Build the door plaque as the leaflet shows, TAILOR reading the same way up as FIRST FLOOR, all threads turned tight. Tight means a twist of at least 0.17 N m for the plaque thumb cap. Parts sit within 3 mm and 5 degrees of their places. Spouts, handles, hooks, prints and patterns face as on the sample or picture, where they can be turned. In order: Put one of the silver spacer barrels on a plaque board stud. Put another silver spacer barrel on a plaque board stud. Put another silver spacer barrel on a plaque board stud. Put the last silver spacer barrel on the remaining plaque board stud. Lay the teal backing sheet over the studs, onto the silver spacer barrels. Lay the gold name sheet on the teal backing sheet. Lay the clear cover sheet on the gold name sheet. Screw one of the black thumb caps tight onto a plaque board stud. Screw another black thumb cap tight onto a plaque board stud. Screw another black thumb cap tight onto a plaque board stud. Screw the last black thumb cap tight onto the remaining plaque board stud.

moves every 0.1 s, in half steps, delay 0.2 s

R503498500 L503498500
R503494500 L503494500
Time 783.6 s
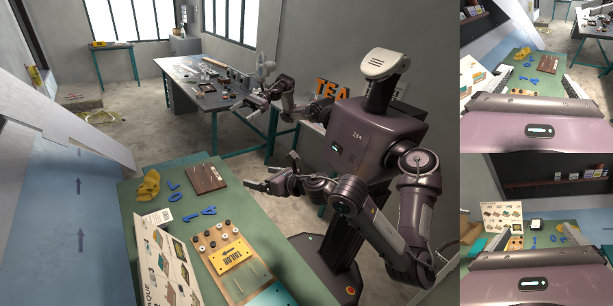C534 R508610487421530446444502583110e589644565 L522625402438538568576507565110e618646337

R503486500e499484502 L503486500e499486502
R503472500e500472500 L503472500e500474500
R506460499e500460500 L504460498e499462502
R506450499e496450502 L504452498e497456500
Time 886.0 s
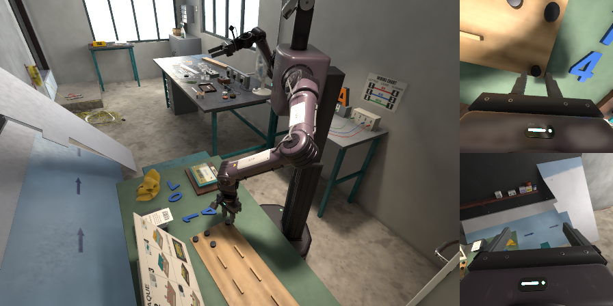C534 R472572603407530480479502598110e576606646 L499710428500600500434500575038e551595398

L500504497
L497510495500502500500
L498514496
L501516498
L503516500
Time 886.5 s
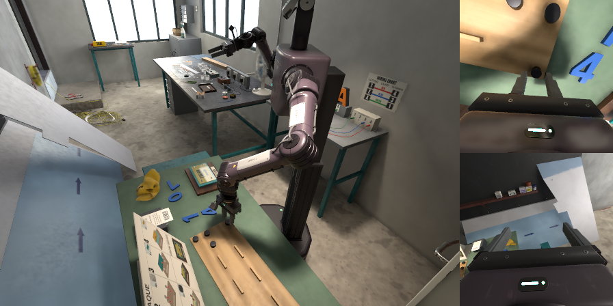C534 R472572603407530480479502598110e576606646 L499712427500600500434500575038e550597399

L502514501
hold
hold
L503498500500500500476
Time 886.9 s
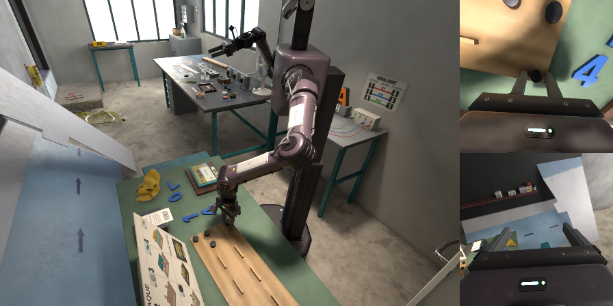C534 R472572603407530480479502598110e576606646 L499716427500600500434500575038e550599400

hold
hold
hold
hold
hold
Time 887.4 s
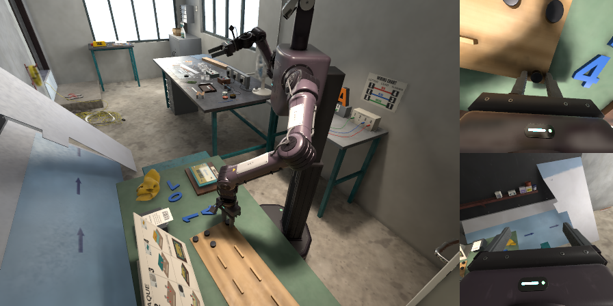C534 R472572603407530480479502598110e576606646 L499715427500600500434500575024e550598400

hold
hold
L502480501502498501500
L502458501502496501500
L500434500500486500500
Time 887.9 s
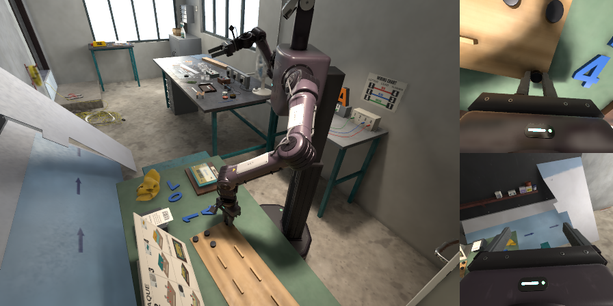C534 R472572603407530480479502598110e576606646 L499714427500600500434500575024e550597399

L499418504500474500500
L494424523500468500500
L485442544501464498500
L476468563500464497500e465524515
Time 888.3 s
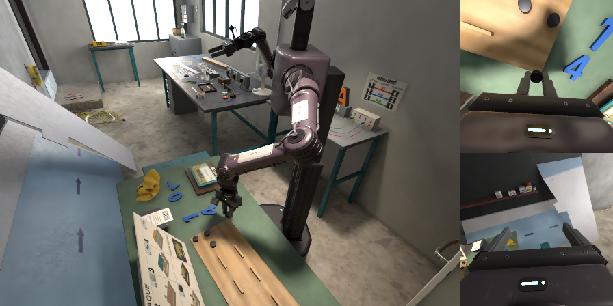C534 R472572603407530480479502598110e576606646 L498699429499600500422499563024e553590396

L473488574498464499500
L472498578500462500500
L475500578500462500500
L474498577500464500500
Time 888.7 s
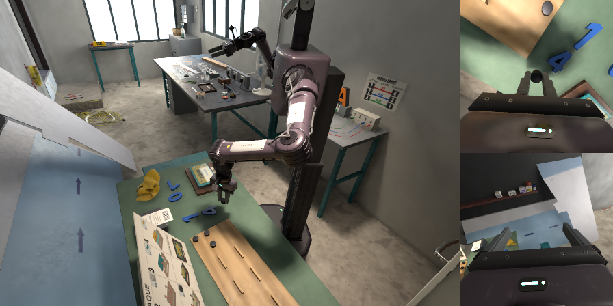C534 R472572603407530480479502598110e576606646 L492694444500600500408500539024e545597400

L474498577500464500500
L474500577500464500500e446532544
L474500577500462500500e439516546
L474498577500462500500e435506548
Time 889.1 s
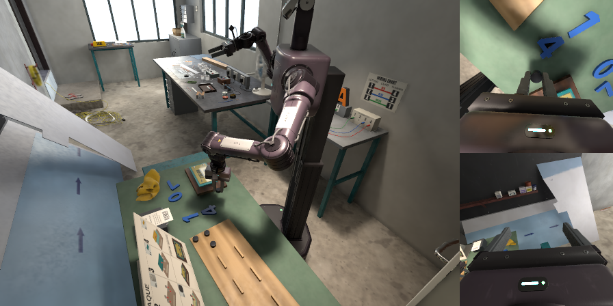C534 R472572603407530480479502598110e576606646 L486695461500600500401500512024e534606409

L474498577500464500500e435502551
L474498577500464500500e437500555
L475498575500462500500e439496559
L475500575500462500500e441490560
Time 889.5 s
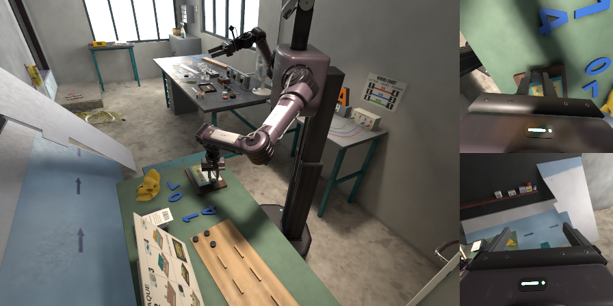C534 R472572604407530480479502598110e576606646 L479694478501600500401501484024e520607420

L473498574502464501500e442486564
L472498575500464500500e447484568
L474498577500464500500e449482575
L472498578499462502500e457486578
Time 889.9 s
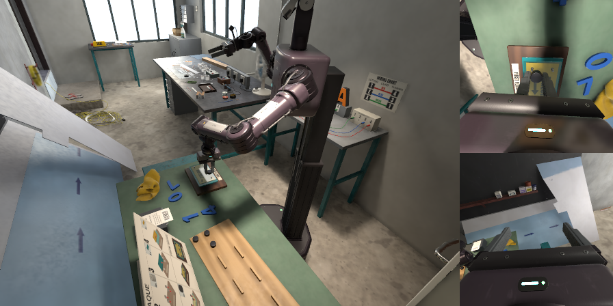C534 R472572604407530480479502598110e576606646 L473695495501600500410501457024e508604434

L472500578500464503500e468500583
L473506581502474501500
L474514577500482500500
L483524553
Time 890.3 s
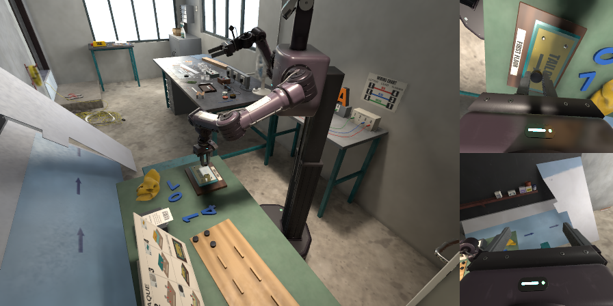C534 R472572604407530480479502598110e576606646 L466695513500600500423500436024e501603452

L491530526502498501500
L498520506
hold
L503498497
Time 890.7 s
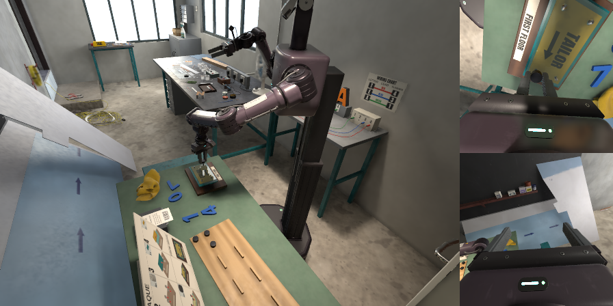C534 R472572604407530480479502598110e576606646 L463701521500600500426500433024e500606462

hold
hold
hold
hold
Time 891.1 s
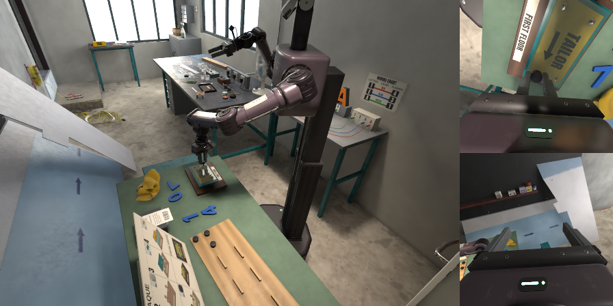C534 R472572604407530480479502598110e576606646 L463701521500600500426500433024e500606462

hold
hold
hold
L504500498
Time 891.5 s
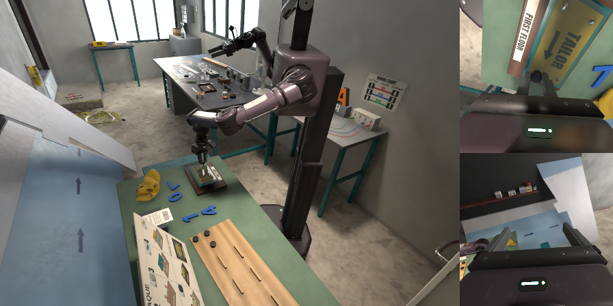C534 R472572604407530480479502598110e576606646 L463701521500600500426500433024e500606462

L505504497
L505504497
L503504497
hold
L503502500
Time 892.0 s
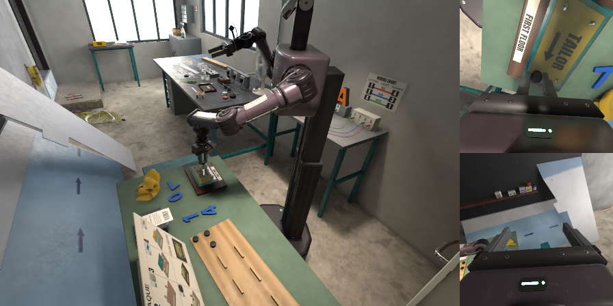C534 R472572604407530480479502598110e576606646 L464702521500600500426500433024e501606462

L503504500
L503504497
L503504497
L503504497
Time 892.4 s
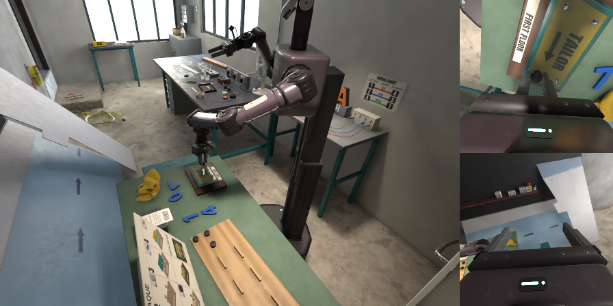C534 R472572604407530480479502598110e576606646 L464703521500600500426500433024e501606462

hold
hold
hold
L503502497500544500500
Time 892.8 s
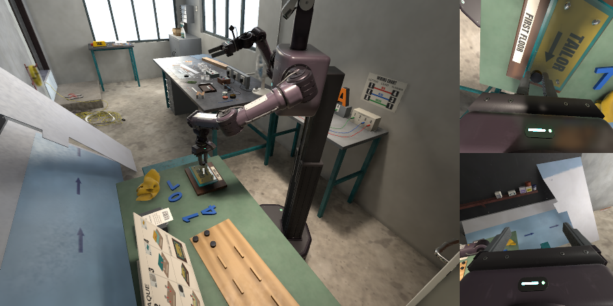C534 R472572604407530480479502598110e576606646 L464703521500600500426500433024e501607463

L503502497500588500500
L503502497500606500500
L503502497500608500500e486470514
L503502497500606500500
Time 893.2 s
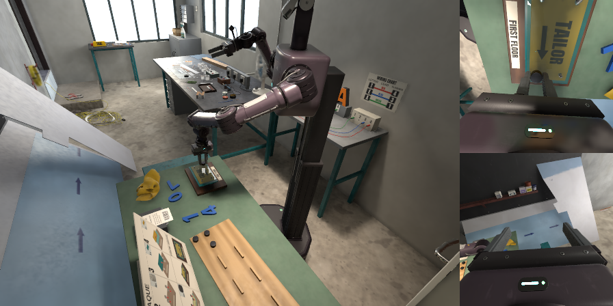C534 R472572604407530480479502598110e576606646 L464703521500600500402500479024e499603463

L503502497499606502500
L503502497499606502500
L503500497500606500500
L503500497500606500500
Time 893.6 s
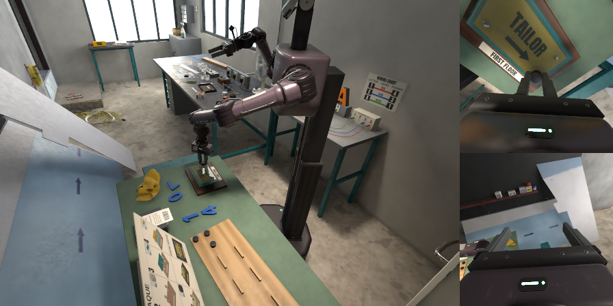C534 R472572604407530480479502598110e576606646 L464703521500600500417500555024e496597465

L503500497500606500500e489466520
L503500497500606500500
L503500497500606500500
L503500497500606500500
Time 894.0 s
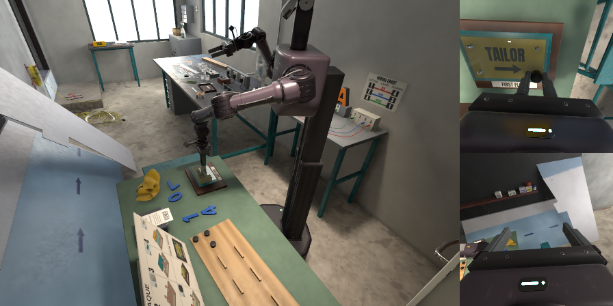C534 R472572604407530480479502598110e576606646 L464703521500600500482500598024e494590468

L504500495500606500500
L504500495500606500500e499486514
L504498495500606500500e499498507
L504498495500604500500e500504503
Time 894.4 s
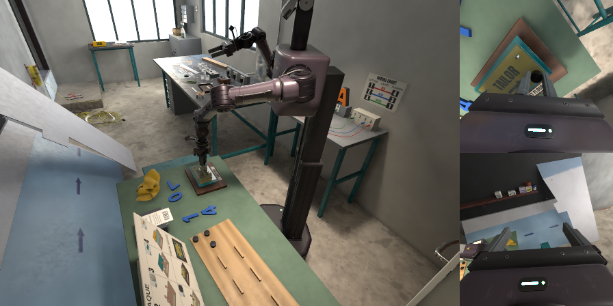C534 R472572604407530480479502598110e576606646 L464703521500600500558500581024e493585472

L504498495500604500500e500506503
L503498497500604500500e502506501
L503498497500606500500e501504506
L503498497500606500500e502504501
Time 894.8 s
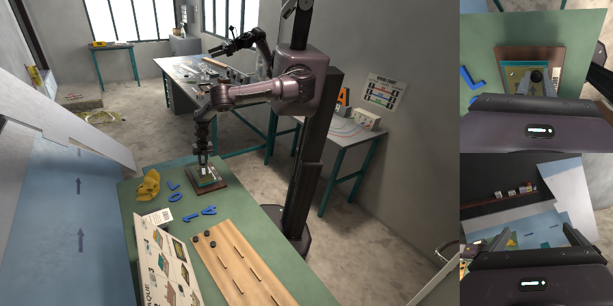C534 R472572604407530480479502598110e576606646 L464703521500600500599500515024e493585471

L503498497500598500510
L503498497500560500509e500496510
L503496497500522500500
hold
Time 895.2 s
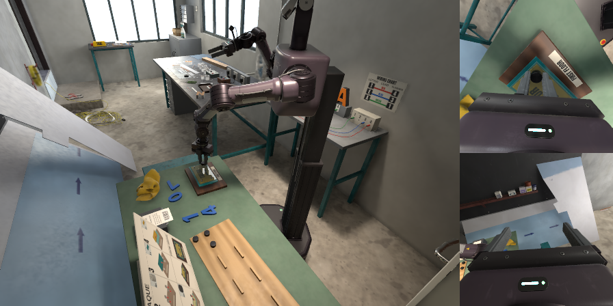C534 R472572604407530480479502598110e576606646 L464703521500600500587500451024e493584472

L503498497
hold
hold
hold
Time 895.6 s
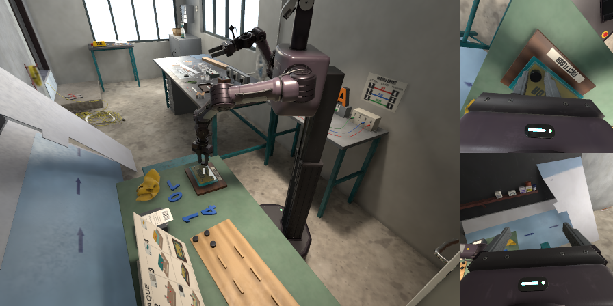C534 R472572604407530480479502598110e576606646 L464703520500600500586500450033e493584472

L501498498500492500500
L501498498500454500500
L501498498500414500500
L503498497500396500500
L503498497500392500500
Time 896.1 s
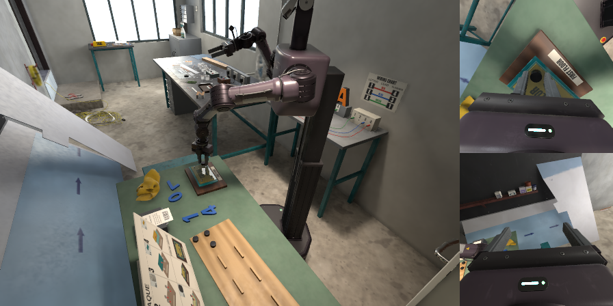C534 R472572604407530480479502598110e576606646 L464703521500600500596500472033e494587470

L503500497500392500500
L503500500500392500500
L501498498499392502500
L501498498499392502500
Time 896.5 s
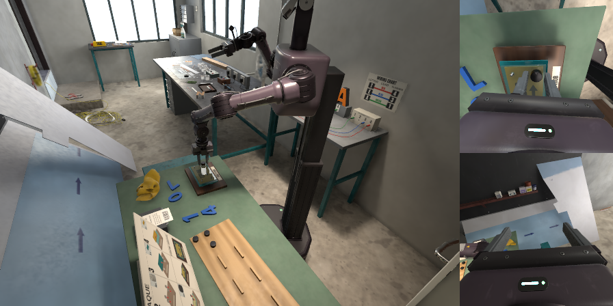C534 R472572604407530480479502598110e576606646 L464703521501600500586500551033e495594466

L503500497500392500500
L503500497500392500500
L501498498500392500500
L503498500500392500500
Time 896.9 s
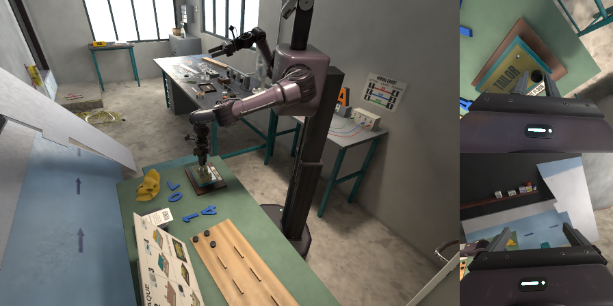C534 R472572604407530480479502598110e576606646 L464703520500600500522500598033e498601464

L503498497499392502500
L503498497499392502500
L503500500502392501500
L503500500500392500500
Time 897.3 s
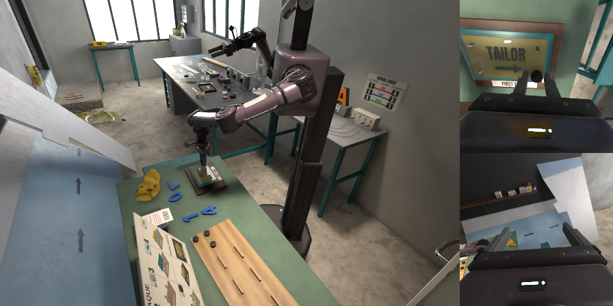C534 R472572604407530480479502598110e576606646 L464703521500600499443501582033e501607463

L501498498500392500500
L503498500500392500500
L503500497500392500500
L503498497500392500500
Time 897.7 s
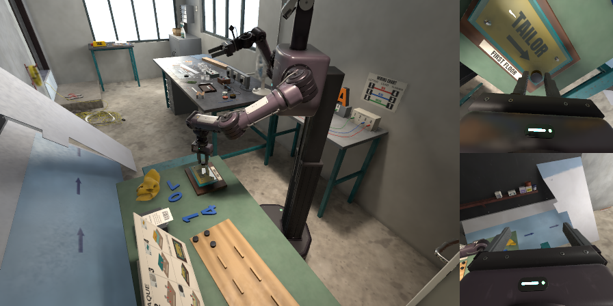C534 R472572604407530480479502598110e576606646 L464703521500600500401500514033e504612463

L503498497500392500500
L503498500500392500500e509514508
L503500500500392500500
L501498498499392502500
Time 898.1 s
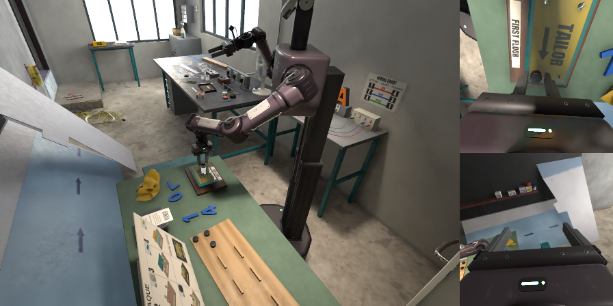C534 R472572604407530480479502598110e576606646 L464703521501600500422500437033e507617463

L503498497500392500500
L501498498500392500500
L503500497500392500500
L504498498500400500500
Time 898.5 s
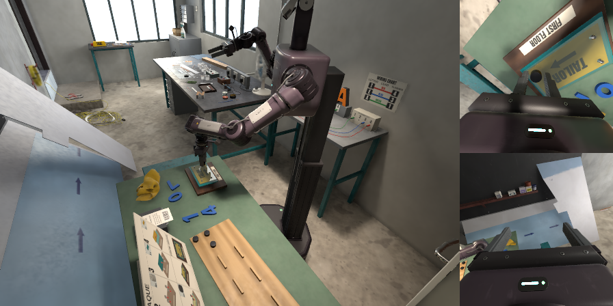C534 R472572604407530480479502598110e576606646 L464703521500600500493500400033e511621464

L503498497500438500500
L501498498500478503500
hold
L501498498500502500481
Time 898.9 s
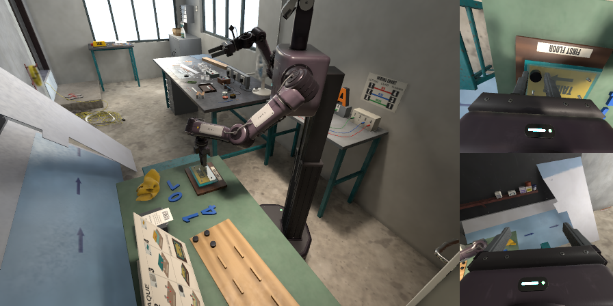C534 R472572604407530480479502598110e576606646 L464703520501600500549500413033e514624465

hold
L501498498500500500500
hold
hold
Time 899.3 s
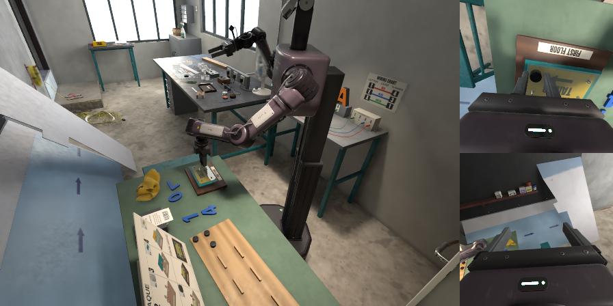C534 R472572604407530480479502598110e576606646 L464703521500600500549500413028e513624465

hold
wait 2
L504498498500546500500
L503498500500592500500
L503500500500608500500
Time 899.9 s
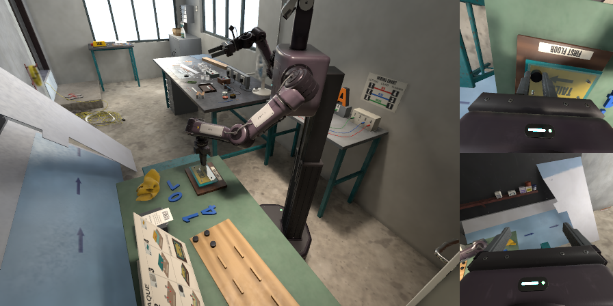C534 R472572604407530480479502598110e576606646 L464703521500600500546500411024e513623465

L503500500500610500500
L504500498500610500500
L504500498501610498500
L504500498501608498500e478472498
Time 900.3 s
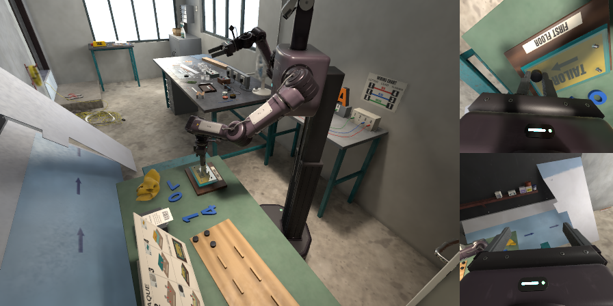C534 R472572604407530480479502598110e576606646 L464703521500600499466499406024e509619464

L504500498500608500500
L504500498500610500500
L504500498500610500500
L504500498500610500500
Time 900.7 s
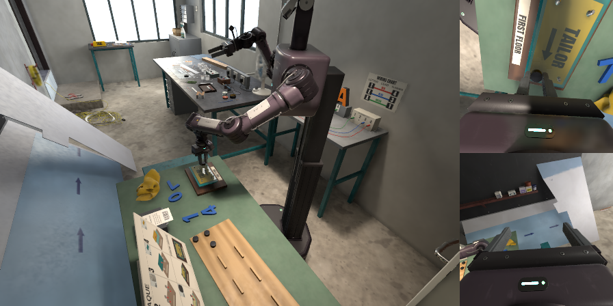C534 R472572604407530480479502598110e576606646 L464703521500600500408500461024e505614463

L504500498500610500500
L504500498500608500500
L504500498500608500500
L504500498500610500500
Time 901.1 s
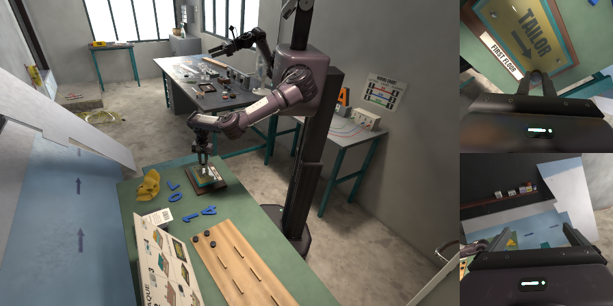C534 R472572604407530480479502598110e576606646 L464703521500600500409500542024e502609462

L504500498498610499500
L505500497498608499500
L505500497500610500500
L504500498500610500500
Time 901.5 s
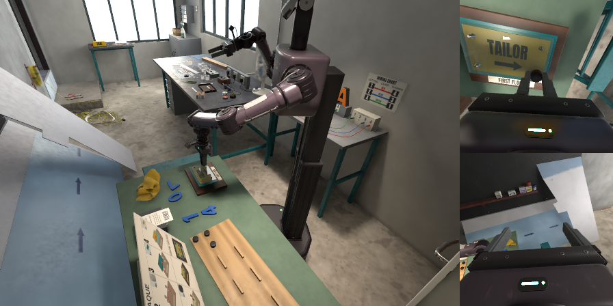C534 R472572604407530480479502598110e576606646 L464703521500600500469500595024e499603463

L504500498500610500500e486468517
L503500497500610500500
L503500497498608499500
L503500497500608500500
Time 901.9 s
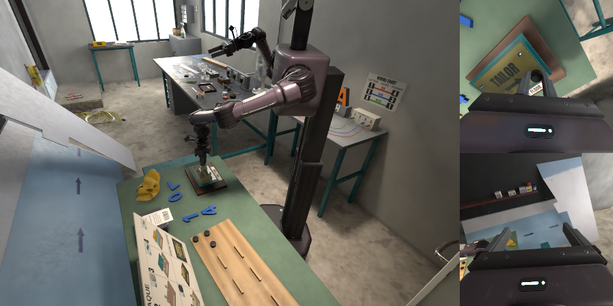C534 R472572604407530480479502598110e576606646 L464703521500600500550500587024e496597465

L503500497500610500500
L503500497500610500500
L503500497500610500500
L503500497500610500500
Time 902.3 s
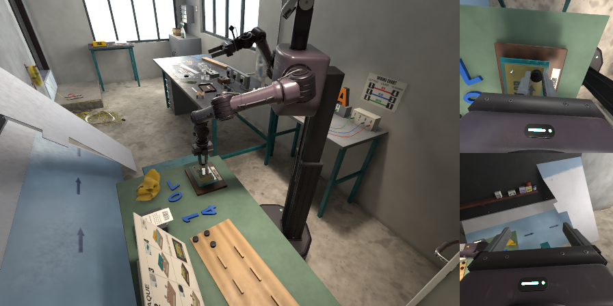C534 R472572604407530480479502598110e576606646 L464703521500600500597500522024e494590468

L503500497500602500510
L503500497500562500500
L504500498500522500500
hold
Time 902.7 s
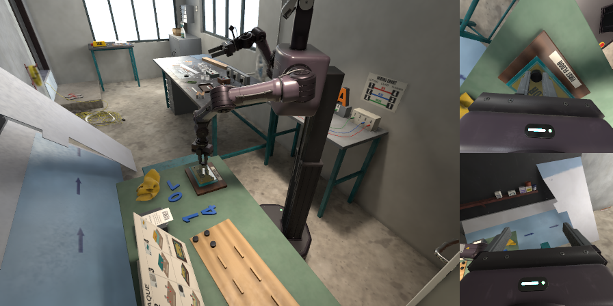C534 R472572604407530480479502598110e576606646 L464703521500600500586500449024e493584471

L501498498
hold
hold
hold
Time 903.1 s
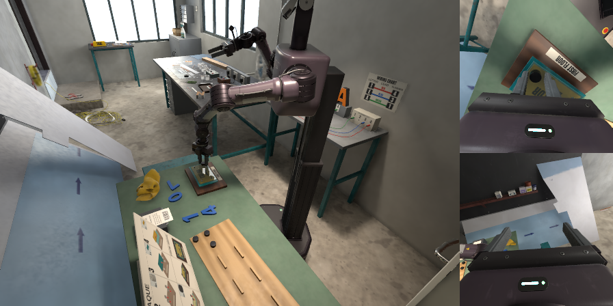C534 R472572604407530480479502598110e576606646 L464703520500600500584500445034e493584472

L501498498499492502500
L501498498499454502500
L503498500500414500500
L503498497500396500500
L503498497500392500500
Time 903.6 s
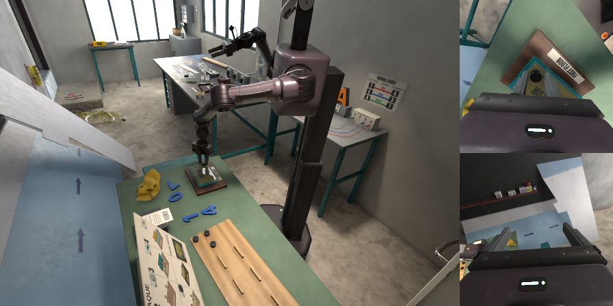C534 R472572604407530480479502598110e576606646 L464703521500600500594500467034e494587470

L501500498500392500500
L501500498500392500500
L501498498499392502500
L503498500499392502500
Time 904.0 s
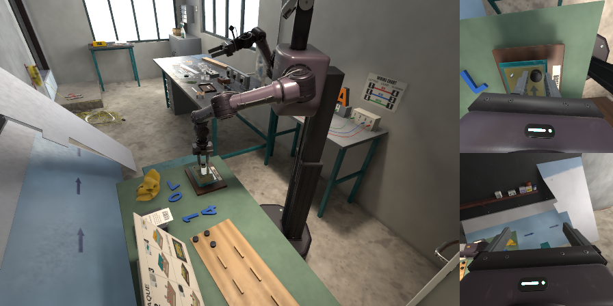C534 R472572604407530480479502598110e576606646 L464703521501600500589500546034e495594466

L504500498502392501500
L503500497502392501500
L501498498500392500500
L501498498500392500500
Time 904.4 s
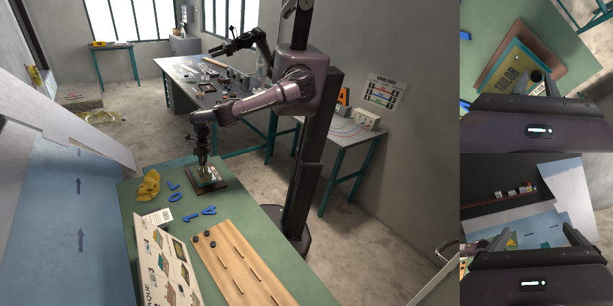C534 R472572604407530480479502598110e576606646 L464703521500600500527500596034e498601464

L504500498500392500500
L503500497500392500500
L501498498500392500500
L503498500500392500500e509518505
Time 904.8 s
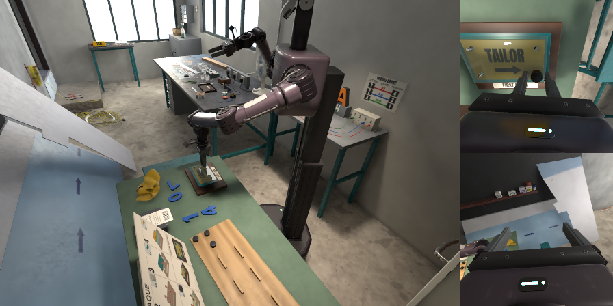C534 R472572604407530480479502598110e576606646 L464703521500600500447500585034e501607462

L503498500500392500500
L503498500500392500500
L503500497500392500500
L501500498500392500500
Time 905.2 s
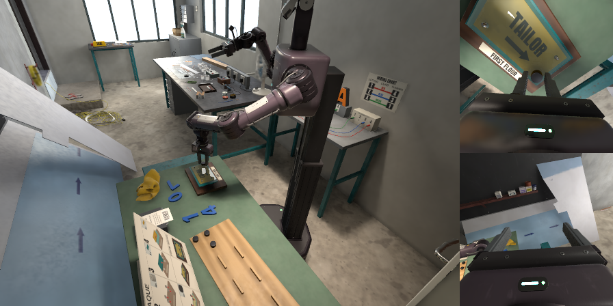C534 R472572604407530480479502598110e576606646 L464703521500600500402500519034e504612462

L504498498500392500500
L504498498500392500500
L501498498500392500500
L501498498500392500500
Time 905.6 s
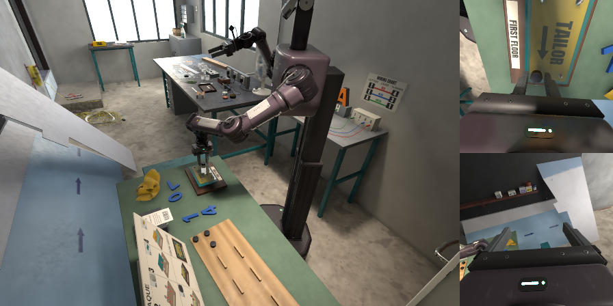C534 R472572604407530480479502598110e576606646 L464703521500600500419500441034e508617463

L503500497500392500500
L504500498500392500500
L503498500500392500500e511514512
L501498498500400500500
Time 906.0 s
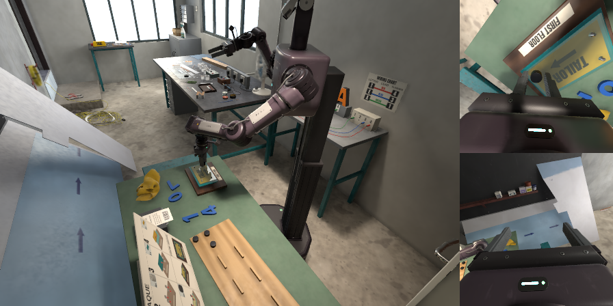C534 R472572604407530480479502598110e576606646 L464703521500600500488500401034e512622464

L501498498500438500500
L501498498500478500500
hold
L504498498500502500480
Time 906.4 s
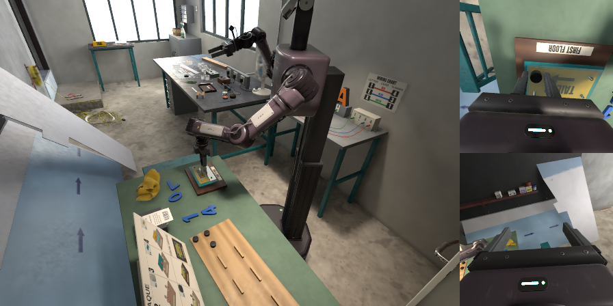C534 R472572604407530480479502598110e576606646 L464703521500600500545500411034e513624465

hold
hold
hold
hold
